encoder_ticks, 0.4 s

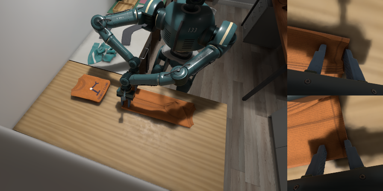R joints 89 47 -126 127 -135 58 -95, 371 -168 804, 31 7 -95, 22 -98 -1, 36. L joints 75 -19 -105 49 -113 73 88, 501 -139 799, 30 9 -95, 22 -98 -2, 36. Torso joints 387. Base. Camera 816 183 1673, -43 -25 -87, -52 86 1
3065,2579,617,3495,511,2713,962,36,2900,1827,859,2600,757,2883,3053,36,387,0,0,2048

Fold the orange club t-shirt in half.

3056,2574,617,3484,505,2707,963,25,2895,1826,856,2594,755,2878,3050,36,387,0,0,2048
